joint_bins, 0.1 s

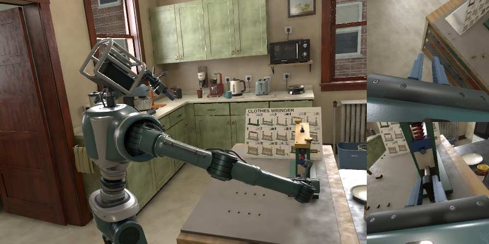R joints 65 61 -95 42 13 56 -113, 606 -483 108, 77 59 -25, 61 -79 1, 21. L joints 118 73 -92 96 -86 74 10, 531 392 386, 63 -16 -76, -25 -97 0, 20. Torso joints 493. Base. Camera -335 -1186 655, 49 84 -23, 84 -53 -10

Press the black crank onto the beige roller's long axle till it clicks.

128 129 129 131 129 124 126 0 128 128 128 128 128 128 128 46 128 128 128 128
